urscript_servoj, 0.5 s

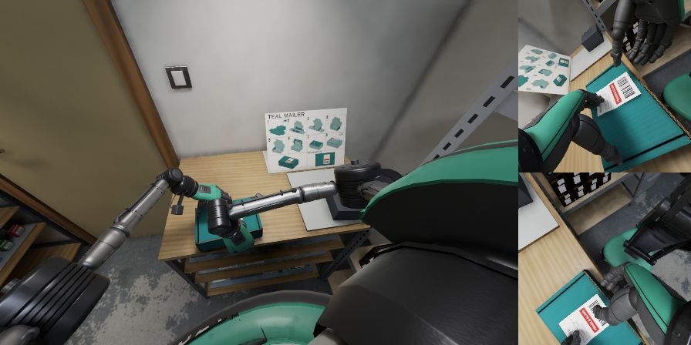R joints 46 35 -84 110 43 -97 -105, 347 -126 932, 64 -20 -74, -77 -15 -63, 40, tips 15 19 124, 21 75 125, 4 75 126, -12 75 122, -28 77 109. L joints 52 -1 -60 41 78 -67 -78, 480 -66 908, 2 3 -100, 22 97 3, 96, tips 15 12 123, 21 -106 124, 4 -107 125, -13 -106 122, -28 -104 102. Torso joints 441. Base. Head -29 46. Camera 69 -36 1502, 61 -33 -72, -48 -88 0
servoj([0.8052, 0.6132, -1.4590, 1.9133, 0.7539, -1.6923, -1.8270]) # right
rq_move(148) # right
set_thumb([0.015, 0.019, 0.124]) # right
set_index([0.021, 0.075, 0.125]) # right
set_middle([0.004, 0.075, 0.126]) # right
set_ring([-0.012, 0.075, 0.122]) # right
set_little([-0.028, 0.077, 0.109]) # right
servoj([0.8993, -0.0106, -1.0433, 0.7087, 1.3688, -1.1621, -1.3697]) # left
rq_move(0) # left
set_thumb([0.015, 0.012, 0.123]) # left
set_index([0.021, -0.106, 0.124]) # left
set_middle([0.004, -0.107, 0.125]) # left
set_ring([-0.013, -0.106, 0.122]) # left
set_little([-0.028, -0.104, 0.102]) # left
set_torso([0.441])
set_base([0.000, 0.000, 0.0000])
set_head([-0.4984, 0.7987])

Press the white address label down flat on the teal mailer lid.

servoj([0.7120, 0.9839, -1.3090, 2.1367, 0.8298, -1.5002, -1.6596]) # right
rq_move(34) # right
set_thumb([0.015, -0.003, 0.124]) # right
set_index([0.021, 0.095, 0.125]) # right
set_middle([0.004, 0.095, 0.126]) # right
set_ring([-0.013, 0.097, 0.122]) # right
set_little([-0.027, 0.096, 0.107]) # right
servoj([0.9124, -0.0462, -1.0631, 0.6446, 1.3483, -1.1575, -1.3675]) # left
set_middle([0.002, -0.111, 0.126]) # left
set_ring([-0.013, -0.107, 0.122]) # left
set_little([-0.028, -0.105, 0.102]) # left
set_base([0.000, 0.000, -0.0002])
